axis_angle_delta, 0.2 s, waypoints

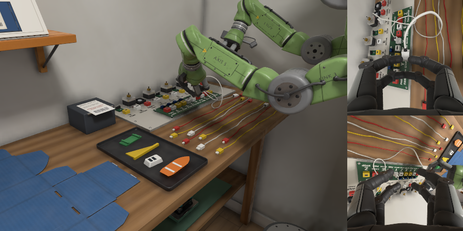R 506 -74 171, 11 50 -86, -35 83 44, 49, tips 18 -31 147, 18 33 147, -18 21 147, -18 -18 147. L 529 81 107, 35 -53 -77, -92 -3 -39, 9, tips 19 12 131, 18 -12 132, -18 -5 130, -18 6 130. Base. Camera -28 831 416, 60 -69 -41, -75 -66 1

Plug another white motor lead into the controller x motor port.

right position: 0.2 0.9 -1.1; rotation: 0.81 -0.57 -0.10 0.8; thumb: 0.0 0.0 0.0; index: 0.0 0.0 0.0; middle: 0.0 0.0 0.0; ring: 0.0 0.0 0.0
left position: 0.6 -5.2 -1.1; rotation: -0.93 -0.35 -0.12 12.6; gripper: 0.0; thumb: 0.0 -0.8 -0.5; index: 0.0 1.4 -0.9; middle: 0.0 1.1 -0.6; ring: 0.0 -1.1 -0.6
base: 0.0 0.0 0.0
